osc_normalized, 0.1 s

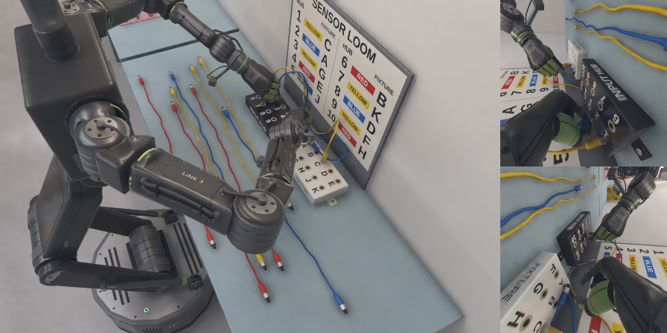R 558 -157 84, 73 -5 -68, 5 100 -2, 11, tips 15 29 124, 16 65 126, 7 44 74, -10 40 65, -21 39 59. L 564 58 62, 74 0 -67, 0 100 0, 3, tips 16 -36 124, 15 -63 126, 7 -45 63, -10 -43 56, -21 -42 51. Base. Camera 95 -758 896, 26 55 -79, 91 -42 0

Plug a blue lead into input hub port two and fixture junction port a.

[-0.009, -0.003, 0.014, 0.023, 0.006, -0.051, 0.74, 0.000, 0.000, 0.000, -0.004, -0.006, 0.002, 0.000, 0.000, 0.000, 0.000, 0.000, 0.000, 0.000, 0.000, 0.000, -0.004, -0.005, 0.011, 0.000, 0.000, 0.000, 0.78, 0.000, 0.030, 0.001, 0.000, -0.014, -0.006, 0.000, -0.006, 0.019, 0.003, 0.011, 0.016, -0.003, 0.013, 0.025, 0.000, 0.000, 0.000]
